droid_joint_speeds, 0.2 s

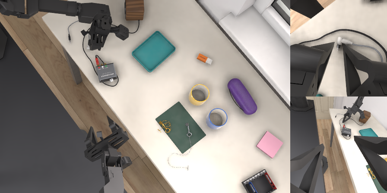R joints 61 -24 133 25 13 125, 232 -122 1053, 33 79 -52, 91 -12 40, 66. L joints 32 36 76 15 85 -13, 409 188 866, -37 -6 -93, 61 74 -29, 21. Camera 116 -376 2449, 20 17 -96, 79 -61 6

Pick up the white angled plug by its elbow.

[0.00, 0.00, 0.00, 0.00, 0.00, 0.00, 0.00, -0.01, 0.00, 0.00, -0.02, -0.01, 0.00, 0.73]
